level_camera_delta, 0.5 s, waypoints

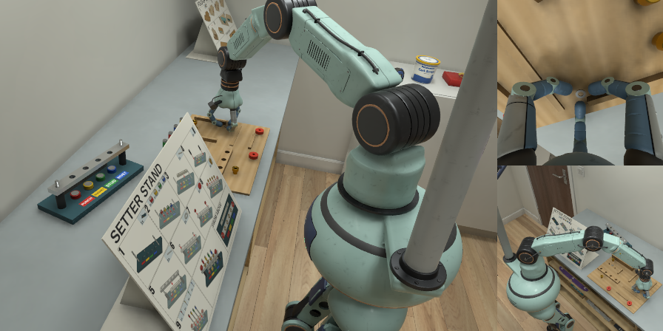R -9 681 1245, 0 100 0, -43 0 90, 28, tips 0 -21 132, 19 11 132, -19 11 132. Base. Camera 688, 6 56 83, 99 -10 0

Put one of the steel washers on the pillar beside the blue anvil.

R500501500499500500487t500506501i493497500m507496501 B501500500
